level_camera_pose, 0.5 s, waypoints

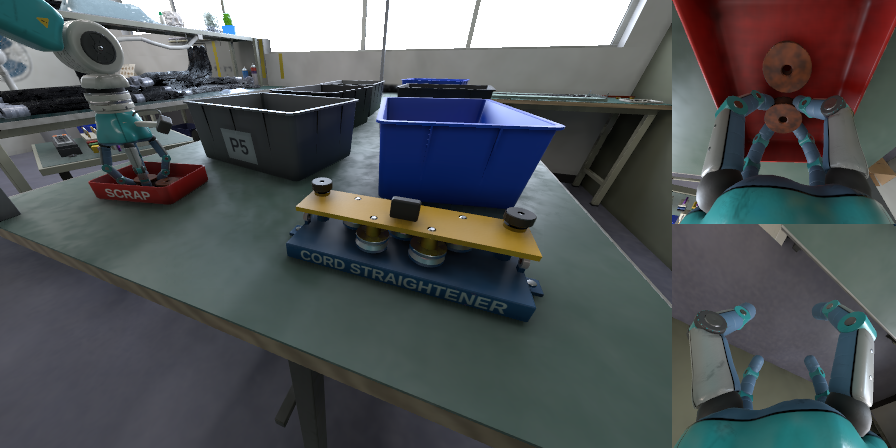R 400 17 34, -1 100 0, 52 0 86, 80, tips 0 -47 123, 47 0 123, 0 46 123, -46 0 123. L -382 191 468, 0 100 1, 59 1 -81, 32, tips 0 22 123, 24 0 123, 0 -23 122, -22 0 122. Base. Head 22 32. Camera 211, 0 54 84, 100 0 0
R600504259499600500552500586080t500500500i500500500m500500500r500500500 L405548367500600501559501419032t500500500i500500500m500500500r500500500 B500500500 E500500

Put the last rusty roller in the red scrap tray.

R600504259499600500552500586081i501500500m500501500r499500500 L405548367500600501559501419017t500480489i473500485m500526485r526500486
